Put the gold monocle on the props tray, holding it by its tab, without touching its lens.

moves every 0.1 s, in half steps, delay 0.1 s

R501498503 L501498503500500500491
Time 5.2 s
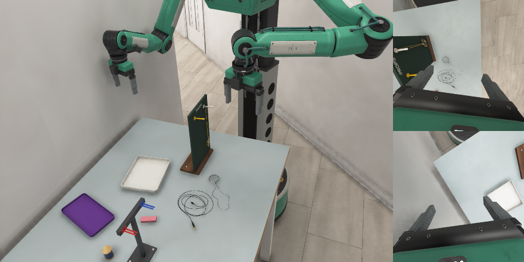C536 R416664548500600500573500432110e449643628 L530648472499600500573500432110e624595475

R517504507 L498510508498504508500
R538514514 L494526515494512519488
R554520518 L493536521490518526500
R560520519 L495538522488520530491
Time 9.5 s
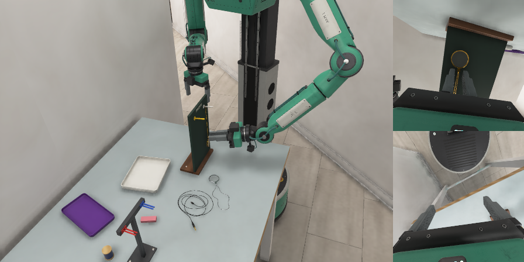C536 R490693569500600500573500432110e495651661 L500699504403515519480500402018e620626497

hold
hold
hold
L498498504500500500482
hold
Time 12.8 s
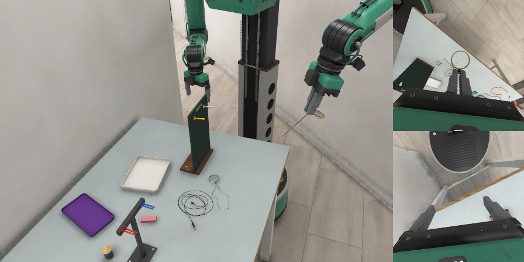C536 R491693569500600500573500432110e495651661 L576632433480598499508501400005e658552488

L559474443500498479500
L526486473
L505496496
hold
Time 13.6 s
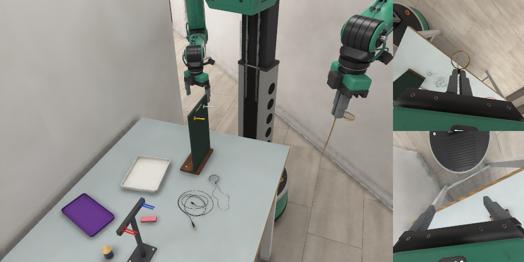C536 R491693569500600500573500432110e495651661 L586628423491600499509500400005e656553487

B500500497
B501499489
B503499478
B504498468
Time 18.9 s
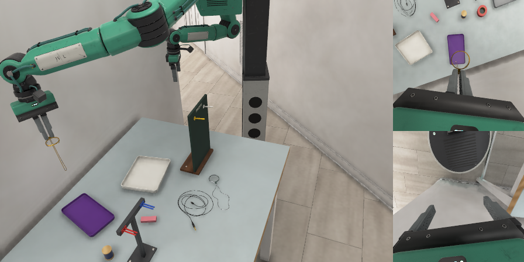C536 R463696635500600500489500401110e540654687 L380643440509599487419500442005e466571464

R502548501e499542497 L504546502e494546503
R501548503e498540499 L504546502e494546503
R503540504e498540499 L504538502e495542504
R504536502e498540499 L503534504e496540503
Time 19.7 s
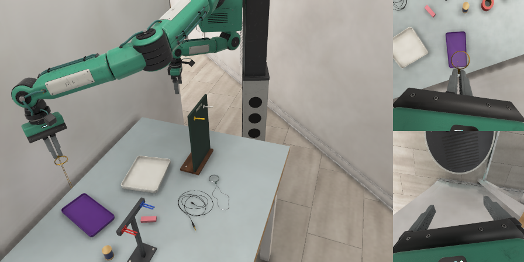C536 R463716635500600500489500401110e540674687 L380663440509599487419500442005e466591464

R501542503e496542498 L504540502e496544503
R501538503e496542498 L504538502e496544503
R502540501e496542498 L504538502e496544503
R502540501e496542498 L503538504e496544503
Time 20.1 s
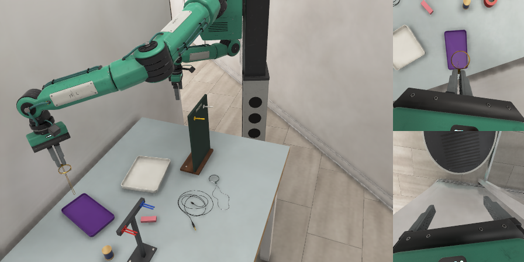C536 R463725635500600500489500401110e540683687 L380672440509599488419500442005e466601464

R502538501e496542498 L501534503e496542503
R502538501e499542497 L502536501e495542502
R502536501e499542497 L504534502e496542503
R502528501e496542498 L504526502e497538501
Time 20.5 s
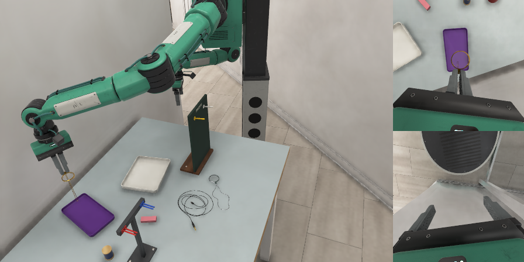C536 R463734635500600500489500401110e540692687 L380681440509599488419500442005e466610464

R502516501e496530498 L504514502e497526501
hold
hold
hold
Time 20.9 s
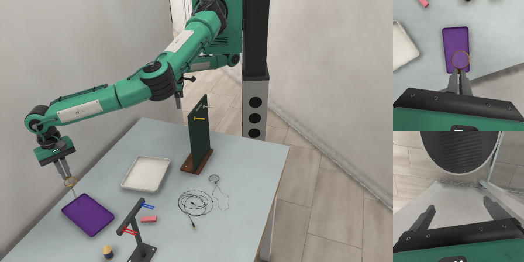C536 R463736635500600500489500401110e539695687 L380684440509599487419500442005e466612464

L501498503
hold
L501510503
L503542504
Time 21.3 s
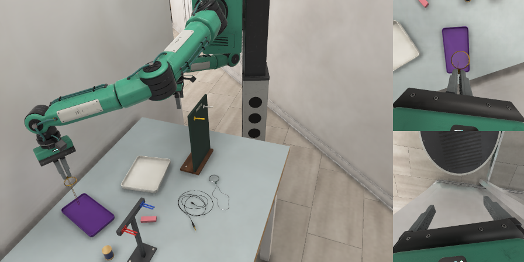C536 R463737635500600500489500401110e539695687 L380684440509599487419500442005e466612464

L506568501502500501500
L512574495
L523572487501500503500
L531568481
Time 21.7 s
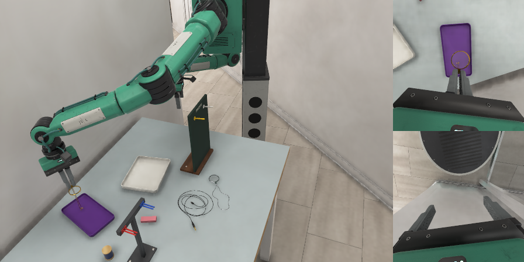C536 R463737635500600500489500401110e539695687 L382699439509599489419501442005e465618465

L537564475
L535562474
L531558476
R501500503 L526550482
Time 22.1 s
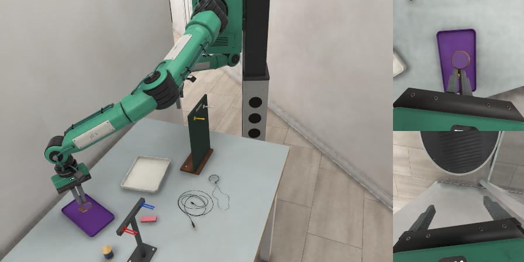C536 R463737635500600500489500401110e539695687 L389713433508599489419500442005e467623466

L517540489
L509532496
L504524500
L502510501
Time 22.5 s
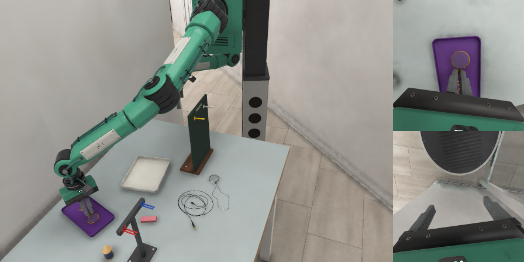C536 R463737635500600500489500401110e539695687 L391722431508599489419500442005e465627468

hold
hold
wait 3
L503496504
hold
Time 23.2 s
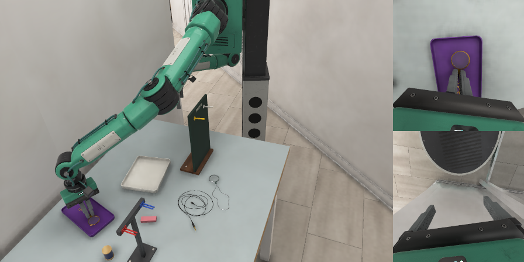C536 R463737635500600500489500401110e539695687 L391723431508599489419500442005e465628468

L501496503
hold
hold
L504502502
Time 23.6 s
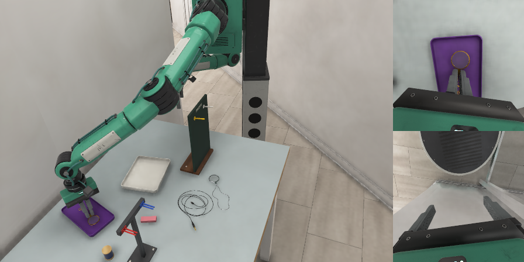C536 R463737635500600500489500401110e539695687 L391723431508599489419500442005e465628468

L504504502500500500510
L502502501500500500509
hold
hold
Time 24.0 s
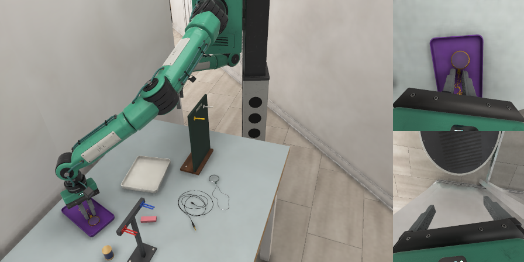C536 R463737635500600500489500401110e539695687 L391724431508599489419500442014e465629469

L504494502500500500503
L504476502e504482493
L504452502500500500523
L502422501
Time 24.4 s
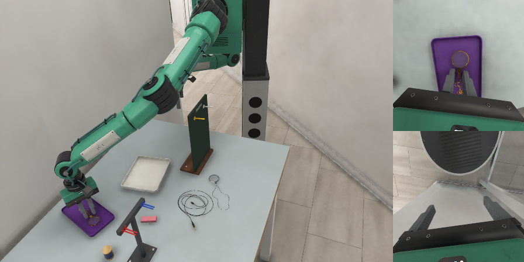C536 R463737635500600500489500401110e539695687 L391720431508599489419500442038e466625467

L503402504502500501522
L503392504
L504398502
L502434501500500500500
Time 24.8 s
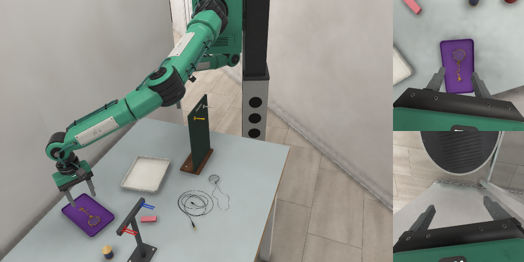C536 R463737635500600500489500401110e539695687 L391698431508599489419500442060e473615461

hold
hold
hold
hold
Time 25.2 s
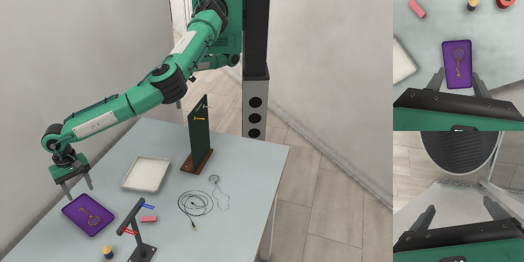C536 R463737635500600500489500401110e539695687 L391696431508599489419500442060e474614461

hold
hold
hold
hold
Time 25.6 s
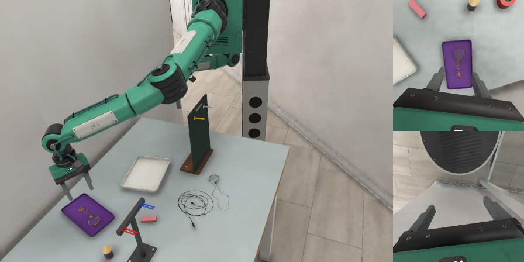C536 R463737635500600500489500401110e539695687 L391696431508599489419500442060e474614461

hold
hold
hold
hold
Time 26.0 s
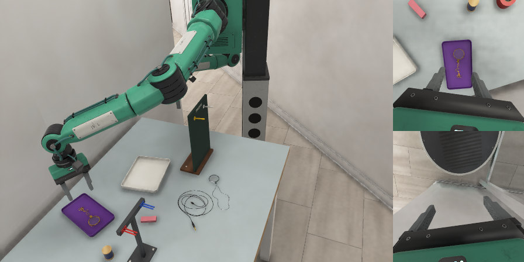C536 R463737635500600500489500401110e539695687 L391696431508599489419500442060e474614461

done
